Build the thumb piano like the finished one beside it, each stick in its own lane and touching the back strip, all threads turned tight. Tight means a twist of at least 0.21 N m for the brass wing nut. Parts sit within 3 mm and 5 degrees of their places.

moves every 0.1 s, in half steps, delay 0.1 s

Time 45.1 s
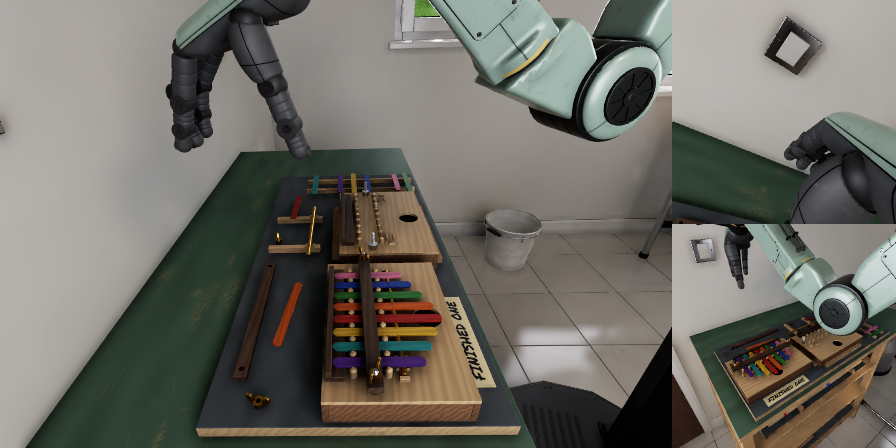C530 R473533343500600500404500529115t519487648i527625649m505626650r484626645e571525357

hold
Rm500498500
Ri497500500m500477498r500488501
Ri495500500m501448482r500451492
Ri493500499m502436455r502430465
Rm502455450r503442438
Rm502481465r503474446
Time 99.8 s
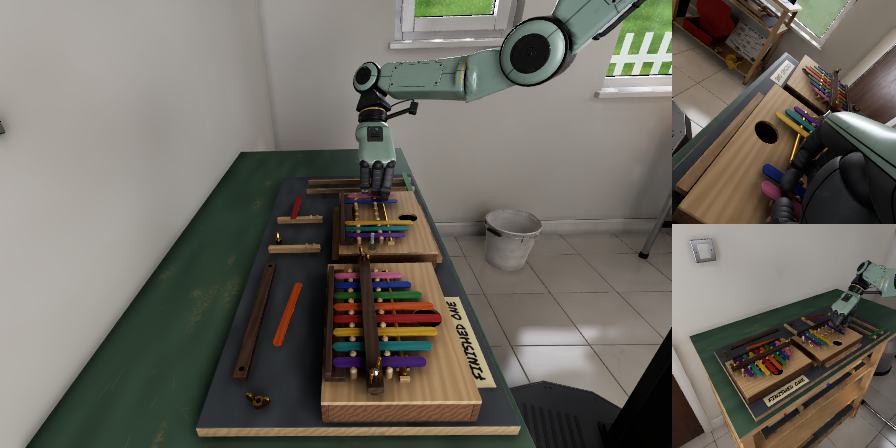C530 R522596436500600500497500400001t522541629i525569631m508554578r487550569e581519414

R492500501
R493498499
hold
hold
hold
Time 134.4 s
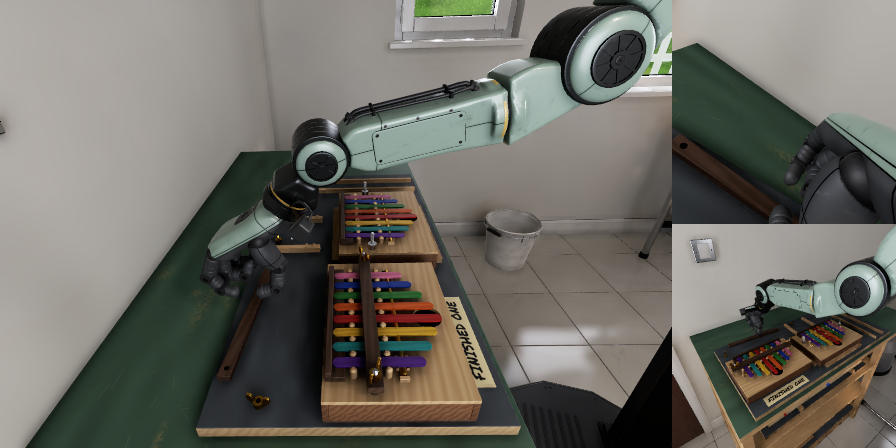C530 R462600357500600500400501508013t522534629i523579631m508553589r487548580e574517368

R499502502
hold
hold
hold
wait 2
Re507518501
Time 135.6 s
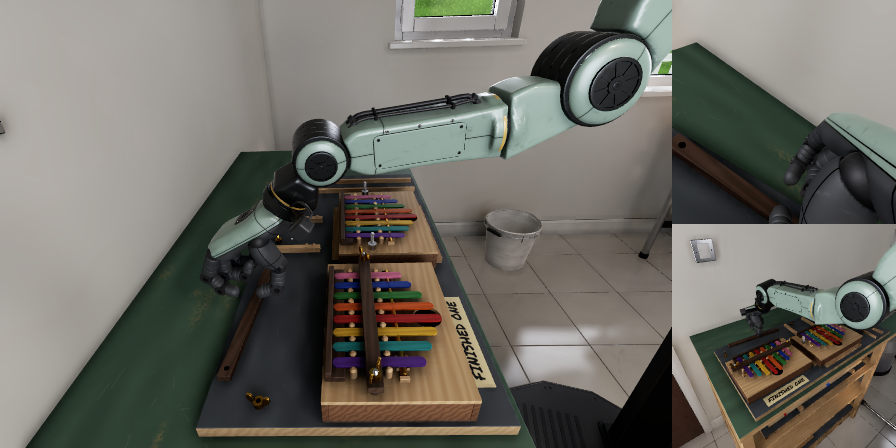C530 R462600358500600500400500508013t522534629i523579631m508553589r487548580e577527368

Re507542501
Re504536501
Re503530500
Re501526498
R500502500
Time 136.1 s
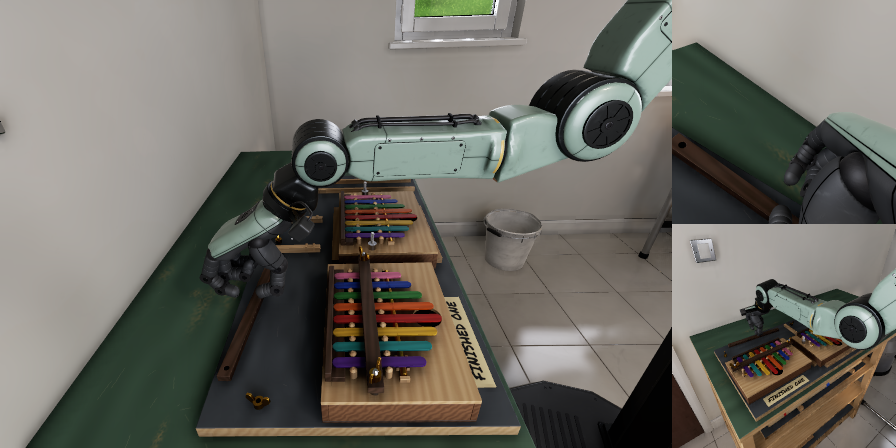C530 R462600358500600500400500508013t522534629i523579631m508553589r487548580e578536368

Re500510500
hold
hold
hold
hold
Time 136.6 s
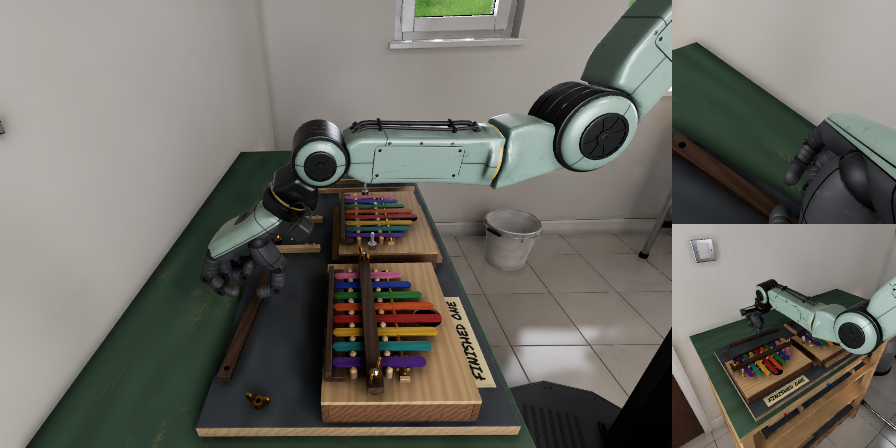C530 R462601358500600500400500508013t522534629i523579631m508553589r487548580e578538368

hold
R500520500500502500500
R501538498502502501500
R500540497
R498532499
R500518500
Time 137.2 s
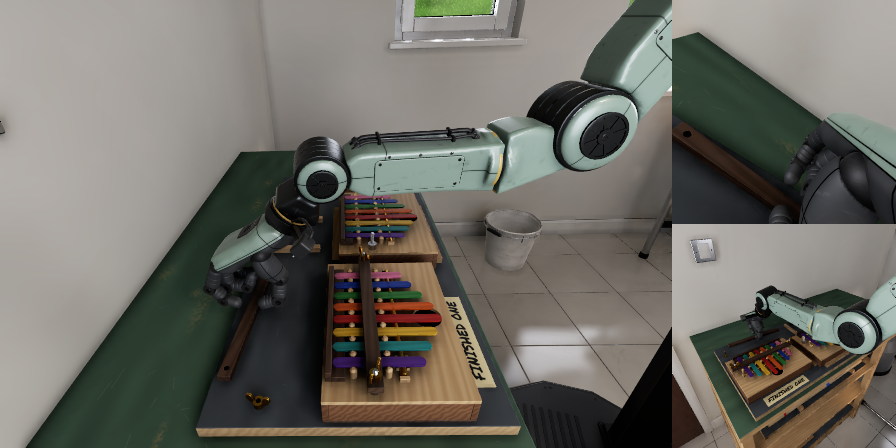C530 R462608357500600500400500508013t522534629i523579631m508553589r487548580e577538368

hold
hold
Rt500503500i500497500
Rt500505500i500495500
hold
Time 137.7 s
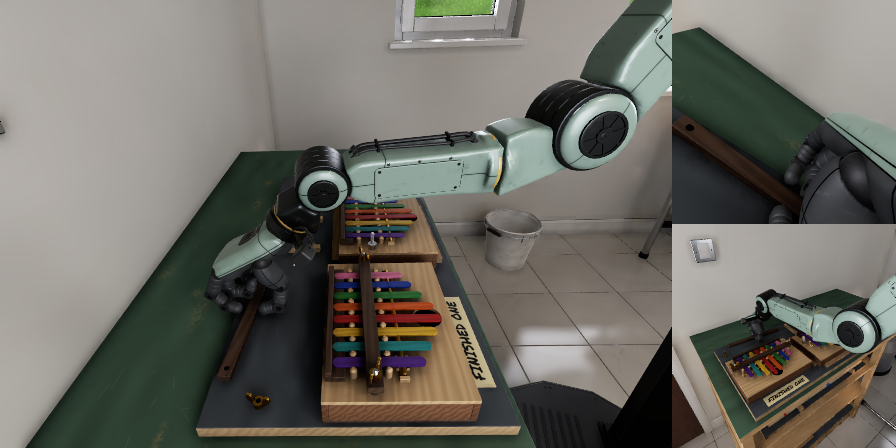C530 R462609358500600500400500508011t522535629i523578630m508553589r487548580e577538368

Ri500496500
Ri500496500
Rt500501500i500496500
Rt500498500i500499500
Rt500501499i500499499m500500499r500500499
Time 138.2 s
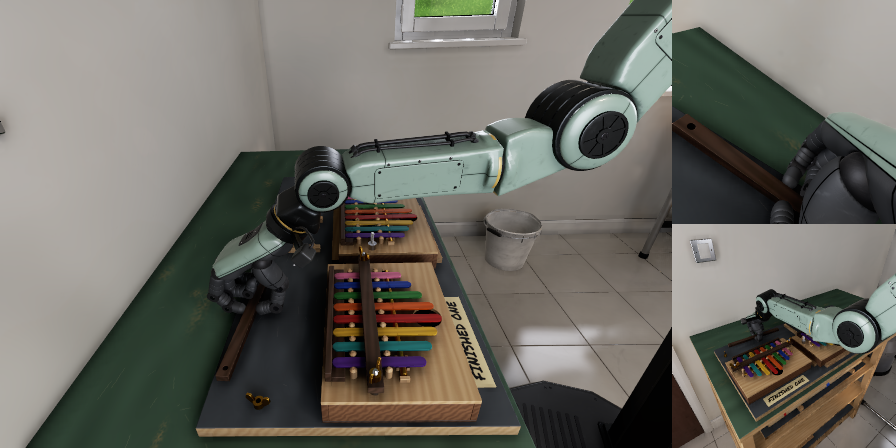C530 R462609358500600500400500508005t522538629i524573630m508553589r487548580e577538368

Rt501503498i501497498m500500496r500500496
Rt501504497i501496498
R503488502t501505498i501495499m500500496r500500496
R505464507m500500496r500500497
R515444520r500500497
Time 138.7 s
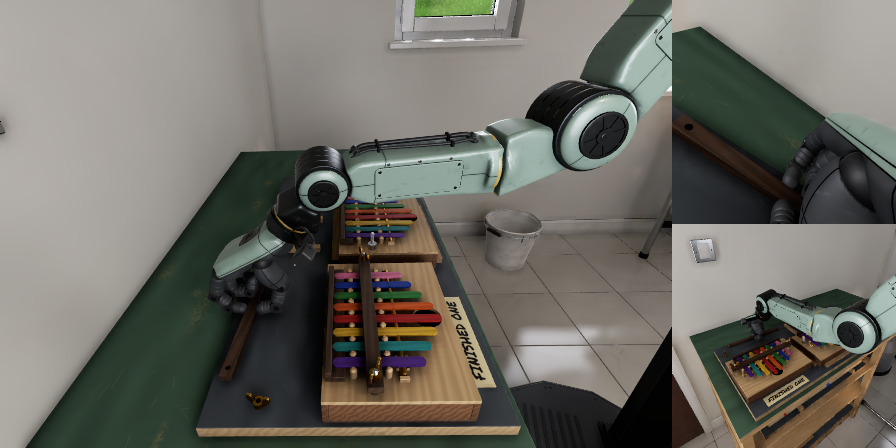C530 R463608358500600500400500508004t523539627i525572630m508553585r487548575e578538368

R533436539t500505499i500495498m501500496r500500497
R549438557498498499500m501500496r500501497
R562444573t501506498r500501497
R572456583500498500500m500500497r500501497
R575468588500496500500
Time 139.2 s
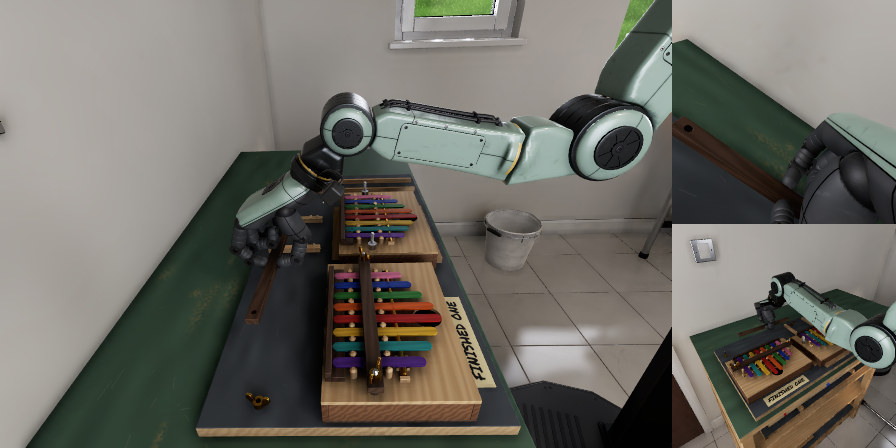C530 R475591372499600500400499508004t522539628i524572630m509553578r487549570e593546374

R577476590500496497500m500501498r499501498
R578484591
R579490594501498498500m500501499r500502499
R579496594501496498500
R578500591
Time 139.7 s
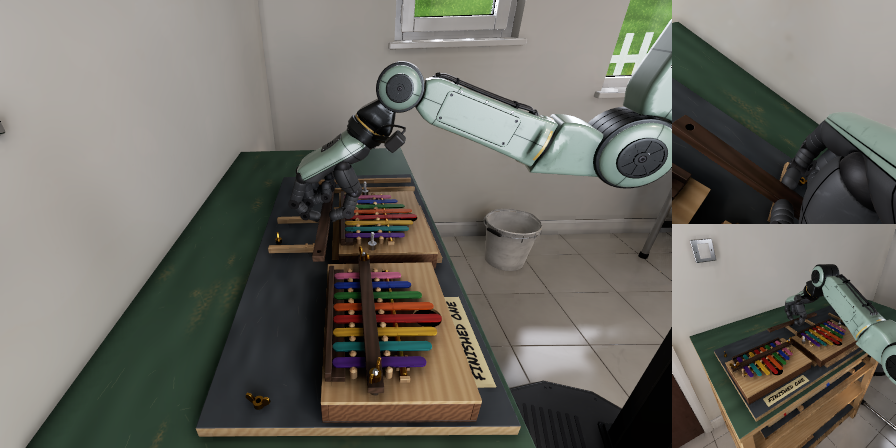C530 R496586397499600500400499505004t523539628i524572630m508554576r486551567e609551380

R573506584500498497500
R561512572
R541518548501498498500
R523518529
R510510513
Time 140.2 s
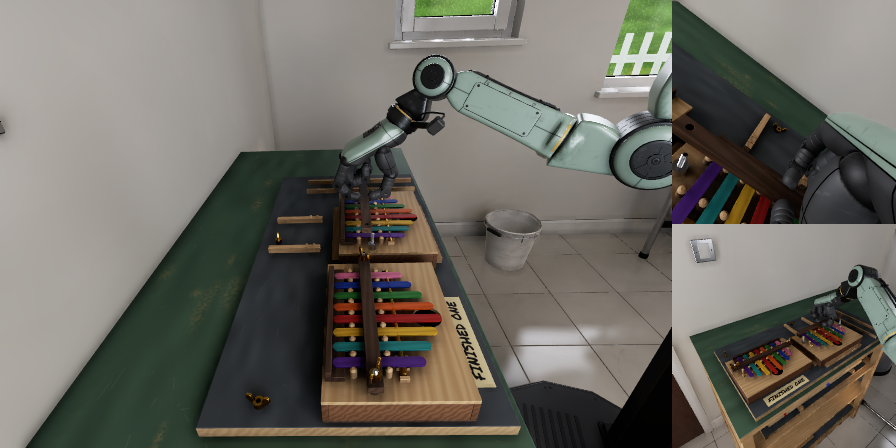C530 R511588415499600500400499502004t523539628i524572630m508554576r487552567e616552381

hold
hold
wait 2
R501498498
hold
hold
